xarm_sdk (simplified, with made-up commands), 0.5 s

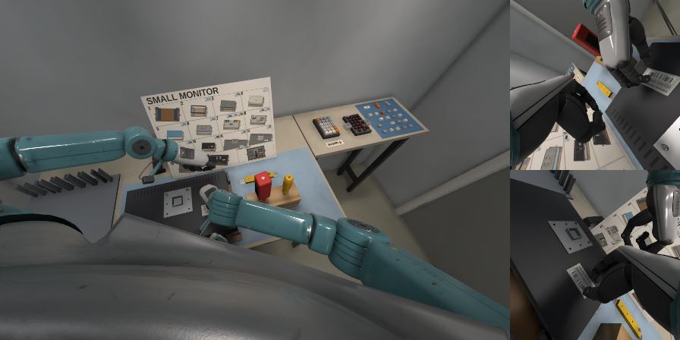R 272 210 83, 0 0 -100, 64 77 0, 20, tips 15 29 124, 21 64 125, 4 64 125. L 373 278 135, 23 2 -97, -35 93 -7, 0, tips 18 -35 106, 19 -53 108, 7 -44 65. Base. Head 16 58. Camera 99 19 663, 51 14 -85, 27 -96 0
right.set_servo_cartesian([271.8, 210.1, 83.3, -180.0, -0.1, 140.2])
right.set_gripper_position(174)
right.move_thumb(14.8, 29.4, 124.5)
right.move_index(21.0, 63.8, 125.1)
right.move_middle(4.3, 64.4, 125.5)
left.set_servo_cartesian([372.7, 278.1, 134.9, -176.0, 12.7, -158.6])
left.set_gripper_position(0)
left.move_thumb(18.1, -34.7, 106.1)
left.move_index(19.2, -53.1, 108.5)
left.move_middle(6.6, -43.6, 65.1)
base.move(0.0, 0.0, 0.0)
head.move(15.6, 58.1)

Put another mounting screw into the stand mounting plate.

right.set_servo_cartesian([271.9, 210.0, 83.3, -180.0, -0.1, 140.1])
right.set_gripper_position(173)
right.move_thumb(14.9, 29.2, 124.5)
right.move_index(21.0, 64.0, 125.1)
right.move_middle(4.3, 64.5, 124.9)
left.set_servo_cartesian([262.0, 349.0, 143.6, -178.3, 0.1, -136.4])
left.move_thumb(18.1, -37.9, 104.2)
left.move_index(19.5, -48.9, 106.1)
left.move_middle(6.6, -43.7, 65.0)
